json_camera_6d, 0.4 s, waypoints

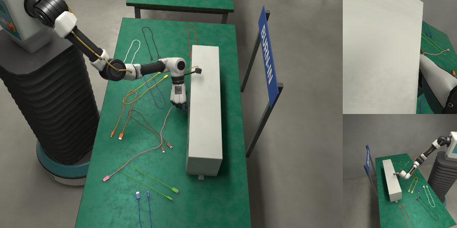R 68 -33 1620, 20 59 78, -11 81 -58, 0, tips 16 36 106, 19 54 109, 7 45 62, -10 43 56, -22 41 51. Base. Camera 1344, 3 -57 -82
{"arm": {"position": [0.068, -0.033, 1.620], "rotation": [0.974, -0.031, -0.225, -0.108, 0.808, -0.580], "gripper": 0.000, "thumb": [0.016, 0.036, 0.106], "index": [0.019, 0.054, 0.109], "middle": [0.007, 0.045, 0.062], "ring": [-0.010, 0.043, 0.056], "little": [-0.022, 0.041, 0.051]}, "base": [0.000, 0.000, 0.000]}

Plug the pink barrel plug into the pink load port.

{"arm": {"position": [0.066, -0.033, 1.615], "rotation": [0.984, -0.083, -0.155, -0.021, 0.817, -0.576], "gripper": 0.002, "thumb": [0.016, 0.032, 0.105], "index": [0.018, 0.058, 0.109], "middle": [0.007, 0.045, 0.063], "ring": [-0.010, 0.043, 0.055], "little": [-0.021, 0.041, 0.051]}, "base": [0.000, 0.000, 0.000]}
